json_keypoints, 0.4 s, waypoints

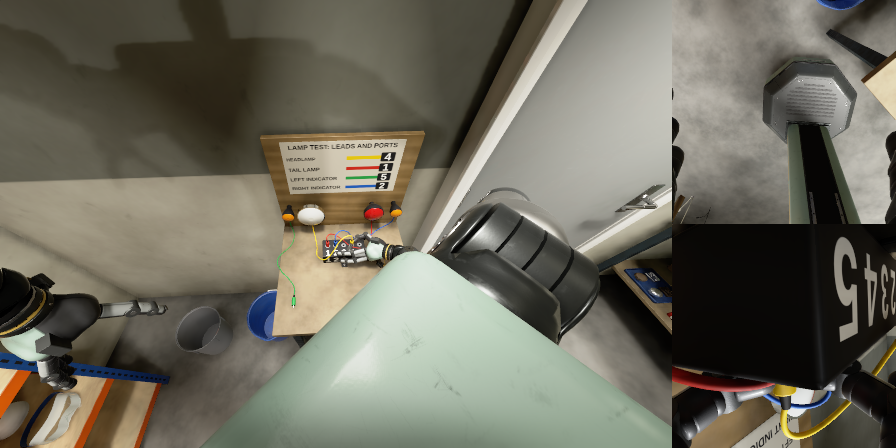R 427 -437 884, 90 27 -33, -28 96 1, 7, tips 0 -13 129, 23 76 145, 0 12 130, -23 76 145. L 451 178 1184, 0 0 -100, 0 -100 0, 126, tips 0 76 145, 23 -74 147, 0 -74 147, -23 -74 147. Base. Head -43 52. Camera 109 -54 1634, 45 -42 -79, -69 -73 0
{"right": {"points": [318.0, -469.5, 923.6, 430.4, -450.0, 884.0, 422.6, -423.9, 884.3], "thumb": [0.0, -13.5, 129.0], "index": [23.0, 76.4, 145.5], "middle": [0.0, 11.5, 130.4], "ring": [-23.0, 76.5, 145.5]}, "left": {"points": [451.2, 178.0, 1304.0, 451.0, 105.2, 1183.9, 450.9, 251.3, 1184.2], "thumb": [0.0, 75.8, 144.9], "index": [23.0, -74.1, 146.5], "middle": [0.0, -74.1, 146.5], "ring": [-23.0, -74.1, 146.5]}, "base": [0.0, 0.0, 0.000], "head": [-0.758, 0.902]}

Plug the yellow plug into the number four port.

{"right": {"points": [319.0, -469.4, 925.7, 433.6, -458.3, 884.9, 421.0, -415.5, 885.6], "thumb": [0.0, -22.8, 129.8], "index": [23.0, 96.7, 133.9], "middle": [0.0, 21.5, 130.3], "ring": [-23.0, 97.1, 133.6]}, "left": {"points": [450.6, 179.4, 1303.6, 450.6, 106.4, 1183.6, 450.5, 252.5, 1183.7]}, "base": [0.1, -0.2, 0.001]}
